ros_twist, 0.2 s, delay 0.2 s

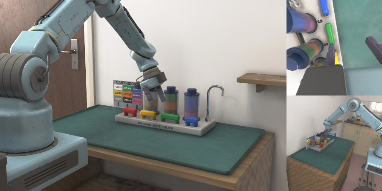R 650 -87 126, 0 -43 -90, -100 0 0, 72. Base. Camera -559 -722 445, 84 50 -22, 51 -86 0

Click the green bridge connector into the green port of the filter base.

twist: {linear: {x: -0.100, y: -0.002, z: 0.145}, angular: {x: 0.00, y: 0.00, z: 0.00}}
gripper: {position: 0.072}
cmd_vel: {linear: {x: 0.000, y: 0.000}, angular: {z: 0.00}}
